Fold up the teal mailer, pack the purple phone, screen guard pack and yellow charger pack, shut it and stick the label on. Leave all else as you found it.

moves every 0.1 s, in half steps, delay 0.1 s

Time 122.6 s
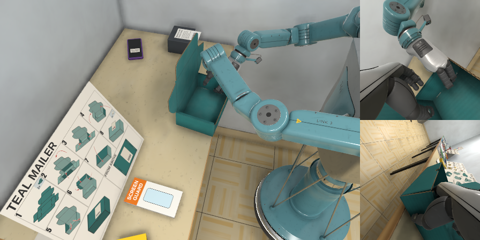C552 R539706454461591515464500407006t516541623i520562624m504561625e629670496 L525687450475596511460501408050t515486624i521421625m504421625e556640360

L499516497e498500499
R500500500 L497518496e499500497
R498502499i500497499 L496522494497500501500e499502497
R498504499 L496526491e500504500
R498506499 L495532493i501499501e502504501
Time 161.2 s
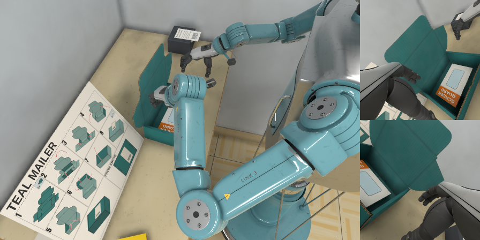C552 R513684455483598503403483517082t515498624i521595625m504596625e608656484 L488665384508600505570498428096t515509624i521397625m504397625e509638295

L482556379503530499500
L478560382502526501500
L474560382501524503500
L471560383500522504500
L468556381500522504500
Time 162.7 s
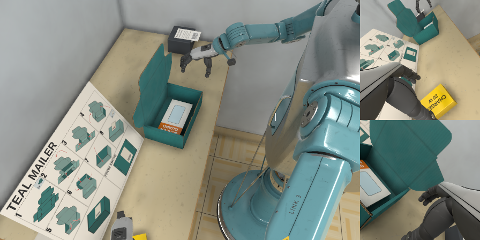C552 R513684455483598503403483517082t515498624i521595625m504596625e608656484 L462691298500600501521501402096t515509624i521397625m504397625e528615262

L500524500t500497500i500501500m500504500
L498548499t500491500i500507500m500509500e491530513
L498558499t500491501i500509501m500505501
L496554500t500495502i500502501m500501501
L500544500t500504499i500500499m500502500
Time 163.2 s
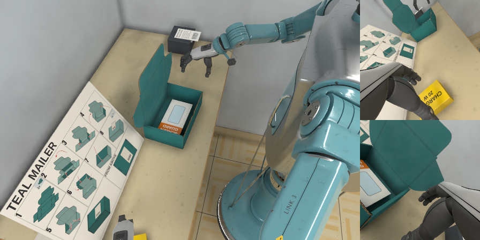C552 R512684455483598503403483517082t515498624i521595625m504596625e608656484 L462699298500600500521500402084t515503625i521404626m504404625e526620264

L500530500t500501498i500501499m500504499
L501514498t500501499i500501499
Lt500498499i500504499m500503500
L500500500t500496500i500503500
Lt500495501i500503501m500502501
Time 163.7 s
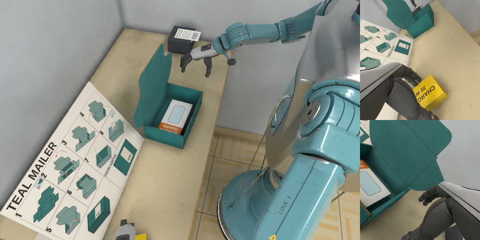C552 R513684455483598503403483517082t515498624i521595625m504596625e608656484 L462705298500600500521500402080t515502625i521407625m504407625e526625266

Lt500499500i500503500m500502500
Lt500495500i500508500m500508500
Lt500491500i500510500m500512500
Lt500490500i500511500m500512500
Lt500491500i500511500m500512500
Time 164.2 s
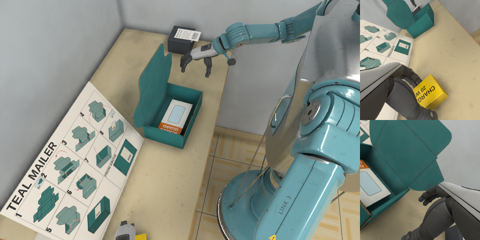C552 R513684455483598503403483517082t515498624i521595625m504596625e608656484 L462705298500600500521500402062t516493625i521416626m504417625e526625266

Lt500492500i500511500m500505500
Lt500503500i500501500m500501500
Lt500495499i500503499m500501499
Lt500487499i500507499m500504499
Lt501480497i500511498m500506498
Lt501482498
Lt501480497i500513497m500509498
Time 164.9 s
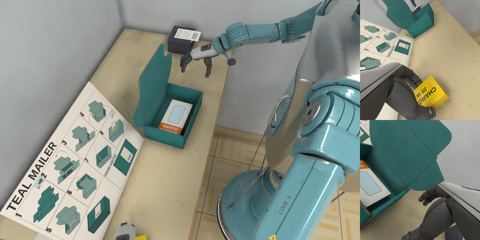C552 R513684455483598503403483517082t515498624i521595625m504596625e608656484 L462705298500600500521500402050t515488625i521423625m504423625e526625266

hold
L500500500i499513498
hold
L500496500
L500476500
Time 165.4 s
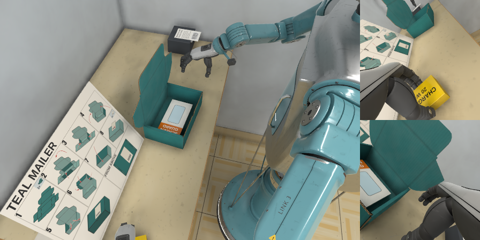C552 R513684455483598503403483517082t515498624i521595625m504596625e608656484 L462705298500600500521500402049t515488624i521424625m504424625e526625266

L501454507500502500500
L508444542498508499500
L517446582495514497500
L522450605495516497500
L524456608496516496500
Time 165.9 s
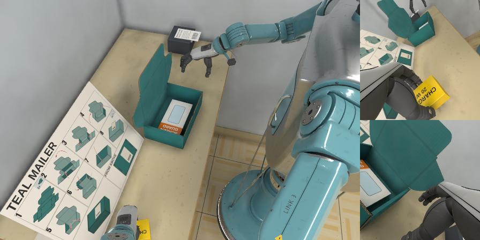C552 R513684455483598503403483517082t515498624i521595625m504596625e608656484 L464694310501600497514497401049t516488624i521424625m504424625e526619264

L526460609497516496500
L527466612499516497500
L527470612499516497500
L529474613499516497500
L529476613499514497500e462532550
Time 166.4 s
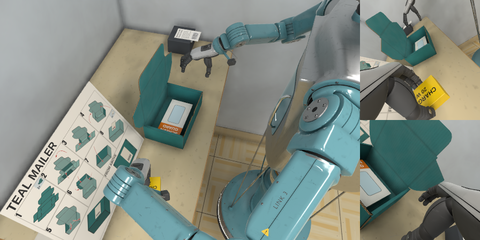C552 R513684455483598503403483517082t515498624i521595625m504596625e608656484 L471684339503600494500494400049t516488624i521424625m504424625e520623270

L530480614501514498500e460530558
L530484614501514498500
L532488614501514498500
L532490614503514499500
L530492614502514501500
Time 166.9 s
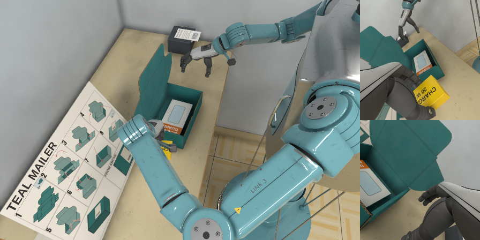C552 R513684455483598503403483517082t515498624i521595625m504596625e608656484 L480680369504600494487494401049t516488624i521424625m504424625e510632286

L530498614502514501500
L532500614504514502500
L533504613506514501500
L531508612506516501500
L530514611507516504500
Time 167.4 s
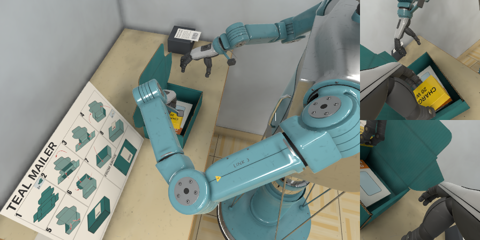C552 R513684455483598503403483517082t515498624i521595625m504596625e608656484 L488680399503600496474497404049t516488624i521424625m504424625e504639310

L526516605508516506500
L519514565507510504500
hold
L500500500
hold
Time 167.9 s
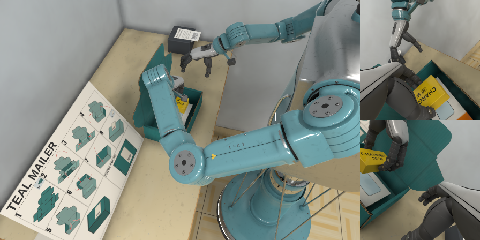C552 R513684455483598503403483517082t515498624i521595625m504596625e608656484 L493683416500600500465500406049t516488624i521424625m504424625e504642328

L498502499
L494508499
L488516501
L492532503
L496546503
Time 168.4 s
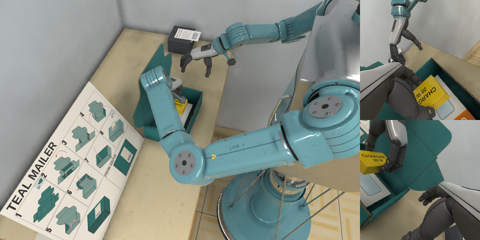C552 R513684455483598503403483517082t515498624i521595625m504596625e608656484 L491686417500600501465501406049t516488624i521424625m504424625e504642328

L497552501
L497550501
L497540501
L498530499
L500516500499502502500
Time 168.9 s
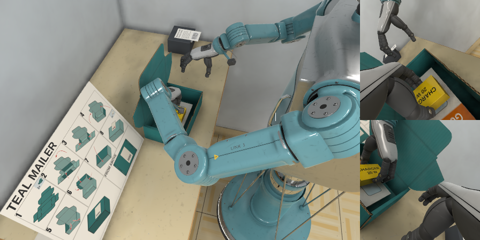C552 R513684455483598503403483517082t515498624i521595625m504596625e608656484 L491698417500600500465501406049t516488624i521424625m504424625e507646330

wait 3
Lt500490499i500506499m500504499
Lt499500500i500501500m500501500
Lt500501500i500499500m500499500
Lt500501500i500498500m500498500
Lt500501500i500497500m500497500
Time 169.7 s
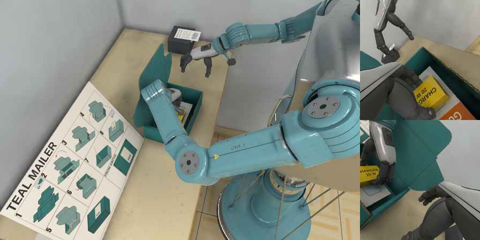C552 R513684455483598503403483517082t515498624i521595625m504596625e608656484 L491699417500600500464500407052t515491624i521423625m504423625e508647331

Lt500502500i500497500m500497500
Lt500506500i500492500m500492500
Lt500504500
Lt500501500
Lt500498500
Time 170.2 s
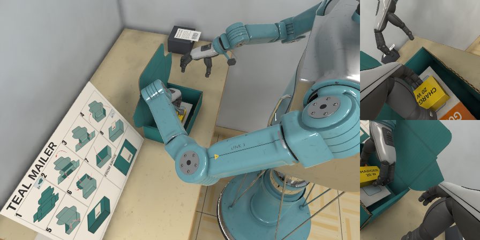C552 R513684455483598503403483517082t515498624i521595625m504596625e608656484 L491699417500600500464500407064t515495624i521416626m503416625e508647330

Lm501499500
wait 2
R498476513502474496500t500505500i500493500m500495500 L501472498t500495500i500505500m500506500e489486490
R496454525504450493500t500511500i500487500m500489500 L503444495t500489500i500511500m500511500
R495450529504438493500t500511500i500487500m500488500 L503430495t500488500i500512500m500512500
R496462522502436492500t500511500i500487500m500488500 L501430494504498497500t500494500i500502500m500503500
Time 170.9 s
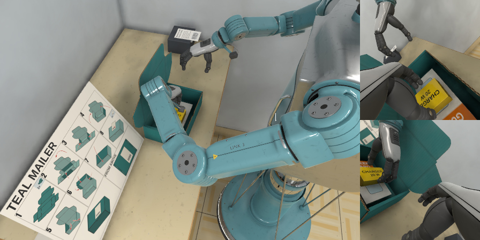C552 R512679458485599502401485500072t515503625i521589625m504591626e607650490 L491693416499600500465500407056t515489625i521418626m504419625e506644329

R494474517501436494500t500510500i500488500m500488500 L491424500518494487500t500496500i500503500m500501500
R491486513502436496500t500510500i500495500m500489500 L479420505537490476500t500501500i500503500m500502500
R489496508500436500500t500509500i500495500m500494500 L478422500548488470500t500497500m500504500
R488502505500438500500t500503500i500498500m500496500 L480428486551486470500t500495499i500503499m500502499
R486510502502436501500t500503500 L491438464554488473500t501487498i500507499m500504499
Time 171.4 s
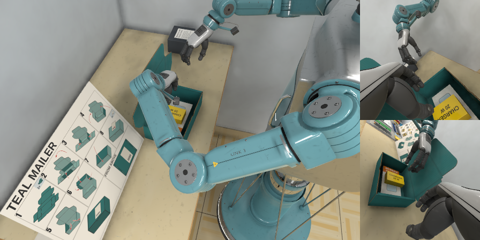C552 R511674462490599497417490445041t515518625i521574625m504574626e602638498 L489673417513597522472525407041t515482625i521427626m504426625e505643322

R482512500503436504500t500503499i500498499m500497499 L502454443554490478500t500499500i500501500m499500500
R479514496504436506500t500502500i500499500m500500499 L510478413547496490500t500495499i500504499m500502500
R477512497504436506500 L513500393538504504500t499505501i501497501m500500501
R472508497505438507500m500501500 L509520388521514517500
R465502498506438510500 L496532395504524527500i500497501
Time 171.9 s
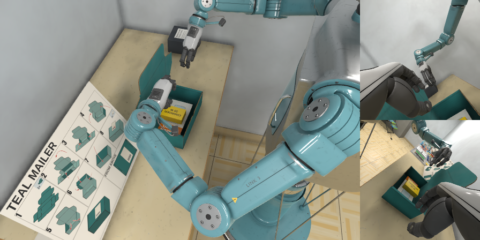C552 R506677462489599493461489408035t515521624i521572625m504572625e587637493 L490662401523576561482565426030t516475624i521431625m504428625e517653302

R460492500508438511500i500501500 L478532415491532536500
R455480500510438512500 L461528436482534540500
R449464504511440514500 L447520458475536541500
R450456506511446514500 L439512474469536540500
R468466506509468509500 L432502493467536539500
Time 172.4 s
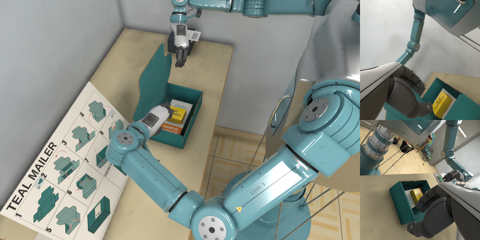C552 R495673461483598492518495402036t515521625i521572625m504572625e564627481 L482670380512586550445548432036t515479624i521428626m504428625e514646298

R487488503505488503500 L427496504466536537500
R498500504 L423490515467536535500
L425488521468532533500
L451490513479520521500
L482496504491506509500
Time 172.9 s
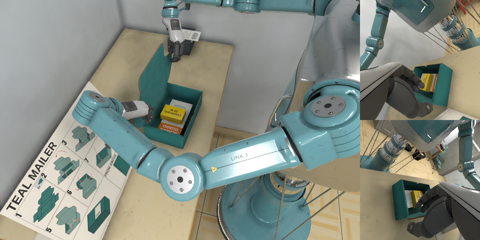C552 R490668462481598493532499405036t515521625i521573625m504572625e556619475 L462669381494597522415506447036t515479624i521428626m504428625e498631319

hold
hold
hold
hold
hold
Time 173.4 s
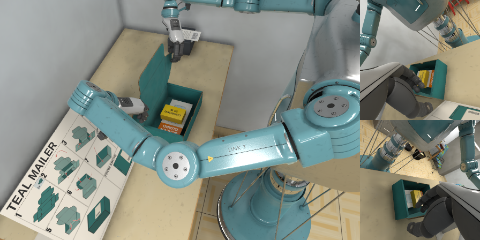C552 R490669462481598493532499405036t515521625i521573625m504572625e556619475 L460669381490598518414501450036t515479624i521428626m504428625e497628322

R499500502
R499500502
hold
hold
R508502493504500511500 L513502502504500511500
R518504487509500522500 L525504504507500521500e516524441
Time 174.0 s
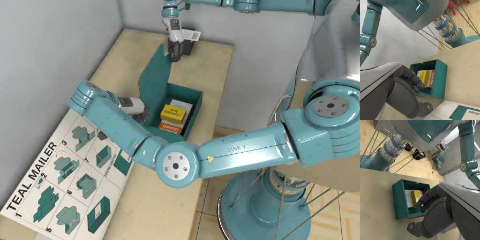C552 R490668462481598493532499405036t515521625i521573625m504572625e556619475 L460669381490598518414501449036t515479624i521428626m504428625e497628322

R525506486511500528500 L533506501511500528500
R524504483508500529500 L531504500511500528500
R521506481508498529500 L529506501511500528500
R514504476507498521500 L528504512509500522500
R499502462 L525502530
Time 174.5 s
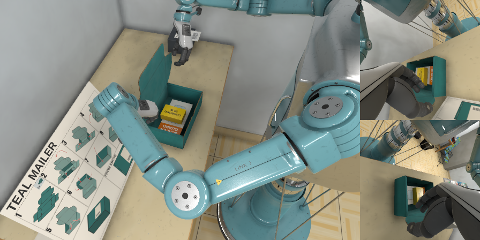C552 R495670459459591501530515406036t515521625i521573625m504572625e573630487 L466670382468591526416485449036t515479624i521428626m504428625e502635306

R491502460497504505500 L519502538506494501500
R496502471490516506500e516512504 L514502525512484499500
R506502487484528510500 L514502507517474497500
R513500493479534510500 L515502496521466493500
R513504493475538510500 L513504496524462492500
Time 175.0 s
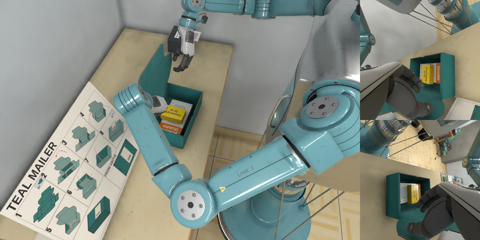C552 R494670451451587503519513403036t515521625i521573625m504572625e578634489 L471670388461587530422486438036t515479624i521428626m504428625e505639303

R511504492475538510500 L513502497524460492500
R511502492475538510500 L513502500525460490500
R510500489475540510500 L514502503527462491500
R510502489475540510500 L514502503526462493500
R510502489476538508500 L514502503524460492500
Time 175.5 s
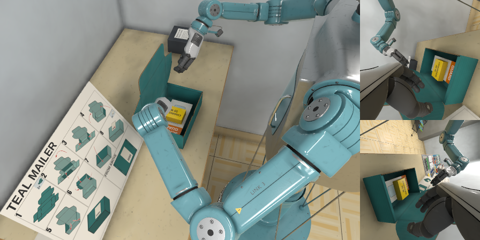C552 R497670449445583502483491402036t515521625i521573625m504572625e592643491 L475670388457583534449509414036t515479624i521428626m504428625e515645292

R508502488476536508500 L514502503524462492500
R506504487479534510500 L513502504523466494500
R506504487481532511500 L513504506521470495500
R507504486482530509500 L514504507520472496500
R506502487485522508500 L513502506515476496500
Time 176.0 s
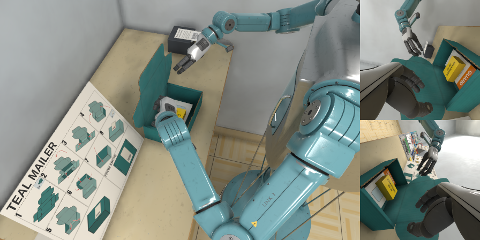C552 R499671446439579505454470416036t515521625i521573625m504572625e604651488 L478671389451579536480530407036t515479624i521428626m504428625e527652287

R503500495493512505500
L500500500502496501500
hold
hold
R504506488513490500500t500506500i500496501m500496501 L510506507489510508500t500494500i500506500m500505500
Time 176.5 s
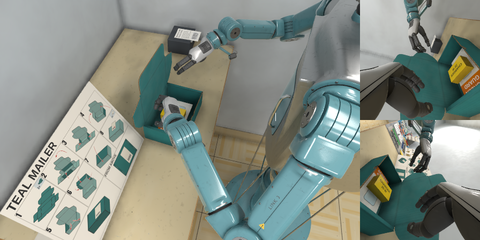C552 R499671445437577506447463424036t515521625i521573625m504572625e607655485 L479671390448577536491537408036t515479624i521428626m504428625e533657288

R504510479527480500500i500496501 L517512515480520517500
R502512474533476501500i500495500m500495500 L518512518476524521500i500506500m500505500
R502512474533474501500t500505500i500492500m500494500 L519512516476526521500t500495500i500506500m500505500
R504512473531474500500t500505500m500494500 L519510516476526521500t500496500i500506500m500505500
R504512478529476501500t500505500i500493500m500495500 L517510515479524521500t500496500i500506500m500505500
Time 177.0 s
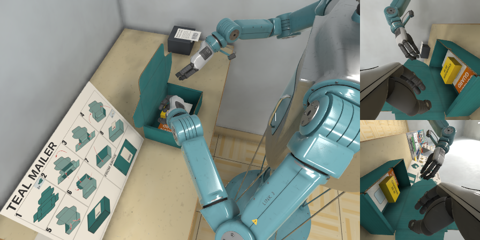C552 R500673440435575513461481410024t515528625i521567626m504567625e603653486 L483673393442575533472520406023t515473624i521435626m504434625e528655290

R503508486520486501500t500504500i500492500m500494500 L511506510487514513500t500496500i500506500m500505500
Rt500505500i500493500m500494500 Lt500496500i500506500m500505500
R501498498t500505500i500493500m500494500 L502500501t500495500i500507500m500505500
Rt500505500i500493499m500494500 Lt500495500i500507500m500506500
Rt500505500i500494499m500494500 Lt500495500m500506500
